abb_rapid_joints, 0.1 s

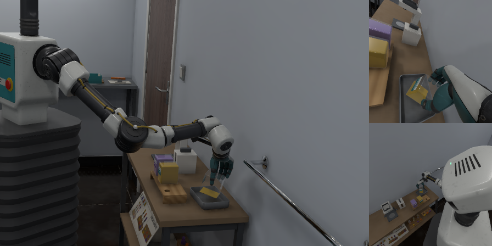R joints 21 49 69 74 -72 -44, 472 -516 93, -3 8 -100, 90 44 1, 50, tips 15 13 124, 21 78 125, 4 78 125, -12 78 121, -28 75 109. Torso joints 454. Base. Camera -830 -1552 751, 71 66 -26, 70 -71 8
MoveAbsJ [21.3,48.9,68.6,73.9,-72.1,-43.7], vmax, fine, tool0;
g_MoveTo 49.6;
Set_thumb [15.4,13.5,124.4];
Set_index [20.9,78.1,125.1];
Set_middle [4.1,78.0,125.1];
Set_ring [-11.8,77.8,120.9];
Set_little [-27.5,75.1,109.4];
Set_torso [454.1];
Set_base [0.0,0.0,0.0];

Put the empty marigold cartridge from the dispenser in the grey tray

MoveAbsJ [22.0,47.1,65.5,72.8,-71.0,-46.3], vmax, fine, tool0;
g_MoveTo 34.8;
Set_thumb [15.4,25.8,122.8];
Set_index [20.8,72.5,124.7];
Set_middle [4.2,73.8,124.3];
Set_ring [-12.1,76.6,121.1];
Set_little [-27.4,75.3,109.4];
